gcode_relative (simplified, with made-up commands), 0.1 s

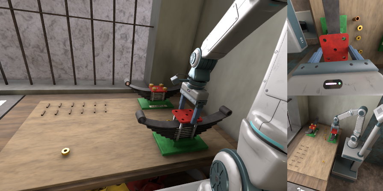R 374 -70 167, 0 0 -100, 100 1 0, 86. Base. Camera -32 256 462, 86 -27 -44, -25 -96 11

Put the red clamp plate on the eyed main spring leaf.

G91 G1 X-0.1 Y-0.5 Z-4.5 A0.0 B0.0 C0.0 S74.0
